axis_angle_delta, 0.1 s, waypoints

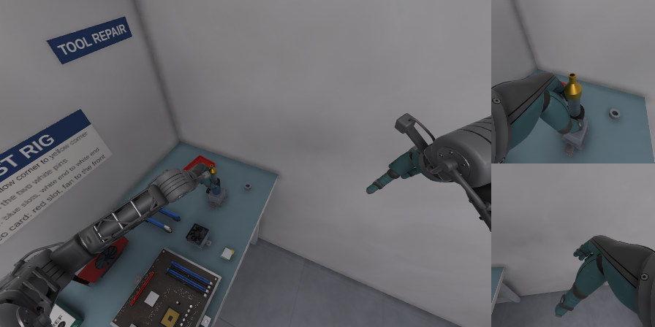R 638 -37 1162, -1 29 -96, 96 -26 -9, 96, tips 15 -12 123, 21 106 124, 4 106 125, -13 107 122. L 516 409 921, 40 -29 -87, -59 -81 0, 20, tips 17 -22 124, 15 -72 125, 6 -43 70, -10 -40 62. Base. Camera 223 47 1526, 53 40 -75, 60 -80 0

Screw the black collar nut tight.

right position: 0.0 -0.1 0.0; rotation: -0.94 -0.10 -0.32 0.1
left position: 0.0 -0.1 -0.1; rotation: -0.01 -0.01 -1.00 29.9; gripper: 0.5; thumb: -0.1 -1.1 -0.2; index: 0.1 1.1 -0.2; middle: 0.0 0.0 -0.3; ring: 0.0 0.0 -0.3
base: 0.1 0.0 0.0
